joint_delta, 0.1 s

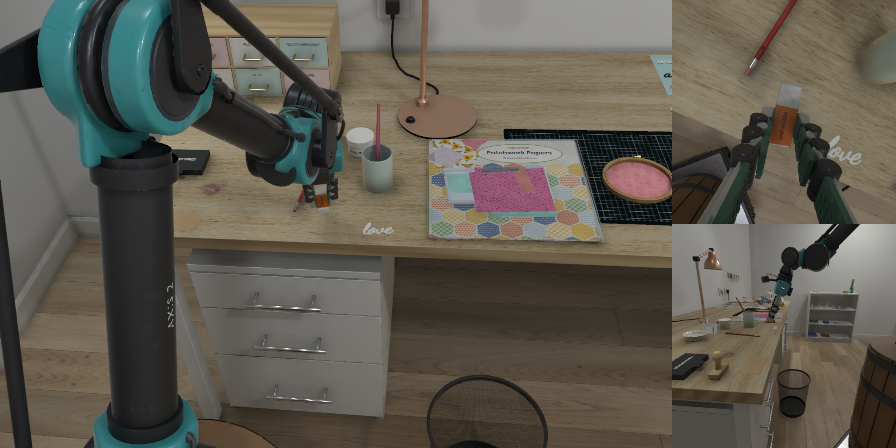R joints -34 23 136 7 72 -25, 716 338 826, 19 28 -94, 85 -53 2, 21. Camera 200 -436 1603, 42 60 -67, 78 -62 -6

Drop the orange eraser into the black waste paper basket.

R535466520491506495479
